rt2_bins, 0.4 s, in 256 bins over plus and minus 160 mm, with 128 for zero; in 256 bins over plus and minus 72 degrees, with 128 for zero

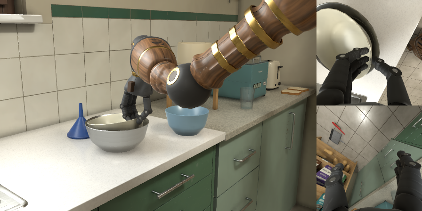R 699 -236 204, 0 0 -100, 0 100 0, 126, tips 0 -75 145, 23 74 147, 0 74 147, -23 74 147. L 591 555 115, 10 11 -99, -64 -76 -14, 2, tips 0 12 146, 23 -10 146, 0 -8 146, -23 -9 146. Camera -453 584 408, 97 -9 -23, -10 -100 0

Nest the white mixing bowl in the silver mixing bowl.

0 128 128 128 128 128 128 0 128 128 128 128 128 128 128 128 128 128 128 128 137 107 164 132 125 123 168 128 143 128 128 114 129 128 113 129 128 114 129
